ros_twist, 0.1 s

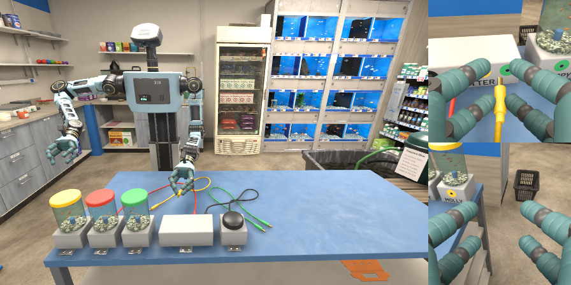R 501 -316 1042, 93 18 -33, 19 -98 0, 36, tips 19 -26 131, 19 26 131, -19 27 131, -19 -26 131. L 624 200 966, 94 -12 -31, -13 -99 0, 15, tips 19 16 131, 19 -16 131, -19 -11 129, -19 12 130. Base. Camera 1286 301 1411, -93 4 -35, 4 100 1

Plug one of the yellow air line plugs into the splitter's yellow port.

right_twist: {linear: {x: 0.000, y: 0.000, z: 0.000}, angular: {x: 0.00, y: 0.00, z: 0.00}}
right_gripper: {position: 0.036}
right_thumb: {thumb_x: 0.000, thumb_y: 0.000, thumb_z: 0.000}
right_index: {index_x: 0.000, index_y: 0.000, index_z: 0.000}
right_middle: {middle_x: 0.000, middle_y: 0.000, middle_z: 0.000}
right_ring: {ring_x: 0.000, ring_y: 0.000, ring_z: 0.000}
left_twist: {linear: {x: 0.072, y: 0.022, z: -0.076}, angular: {x: 0.04, y: 0.02, z: 0.12}}
left_gripper: {position: 0.015}
left_thumb: {thumb_x: 0.000, thumb_y: 0.000, thumb_z: 0.000}
left_index: {index_x: 0.000, index_y: 0.000, index_z: 0.000}
left_middle: {middle_x: 0.000, middle_y: 0.000, middle_z: 0.000}
left_ring: {ring_x: 0.000, ring_y: 0.000, ring_z: 0.000}
cmd_vel: {linear: {x: 0.000, y: 0.000}, angular: {z: 0.00}}
